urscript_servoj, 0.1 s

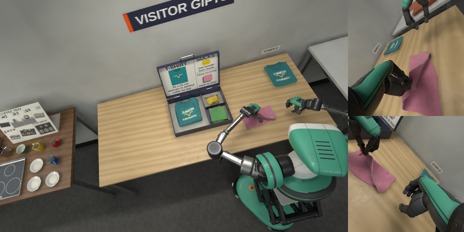R joints 67 66 -42 136 62 -85 47, 456 -174 929, 1 0 -100, 97 24 1, 29, tips 15 25 124, 20 69 125, 4 69 125, -13 69 122, -28 71 109. L joints 95 54 -82 115 85 -52 3, 507 60 885, 4 -7 -100, -53 85 -9, 0, tips 14 -38 125, 21 -49 125, 5 -50 126, -13 -47 122, -28 -49 109. Torso joints 166. Base. Camera -97 583 2270, 48 4 -87, -21 -96 -16
servoj([1.1645, 1.1500, -0.7305, 2.3816, 1.0866, -1.4814, 0.8153]) # right
rq_move(179) # right
set_thumb([0.015, 0.025, 0.124]) # right
set_index([0.020, 0.069, 0.125]) # right
set_middle([0.004, 0.069, 0.125]) # right
set_ring([-0.013, 0.069, 0.122]) # right
set_little([-0.028, 0.071, 0.109]) # right
servoj([1.6578, 0.9431, -1.4273, 2.0044, 1.4760, -0.9011, 0.0479]) # left
rq_move(255) # left
set_thumb([0.014, -0.038, 0.125]) # left
set_index([0.021, -0.049, 0.125]) # left
set_middle([0.005, -0.050, 0.126]) # left
set_ring([-0.013, -0.047, 0.122]) # left
set_little([-0.028, -0.049, 0.109]) # left
set_torso([0.166])
set_base([0.000, 0.000, 0.0000])

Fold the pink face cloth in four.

servoj([1.1640, 1.1506, -0.7304, 2.3814, 1.0866, -1.4806, 0.8150]) # right
set_index([0.021, 0.070, 0.126]) # right
set_middle([0.004, 0.068, 0.125]) # right
set_ring([-0.013, 0.069, 0.121]) # right
servoj([1.6816, 0.9199, -1.4191, 1.9824, 1.4816, -0.9402, 0.0703]) # left
set_thumb([0.019, -0.071, 0.109]) # left
set_index([0.019, -0.032, 0.117]) # left
set_middle([0.005, -0.040, 0.120]) # left
